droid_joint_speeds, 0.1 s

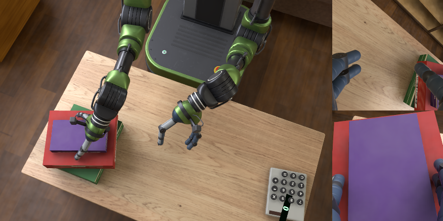R joints -11 26 82 -23 -61 160, 718 -215 551, 20 -55 -81, -94 -35 0, 126, tips 0 -74 146, 12 74 147, -12 74 147. L joints -5 9 116 37 -63 116, 645 107 640, 63 -8 -77, 37 -84 40, 79, tips 0 49 145, 12 -47 147, -12 -47 147. Torso joints 245. Camera 952 213 1760, -33 -14 -93, -37 93 -1

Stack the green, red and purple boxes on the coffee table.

[0.00, 0.03, 0.22, 0.06, -0.23, -0.12, 0.00, 0.000, 0.000, 0.000, 0.000, 0.000, 0.000, 0.000, 0.000, 0.000, 0.00, 0.00, 0.00, 0.00, 0.00, 0.00, 0.37, 0.000, 0.000, 0.000, 0.000, 0.000, 0.000, 0.000, 0.000, 0.000, 0.000]
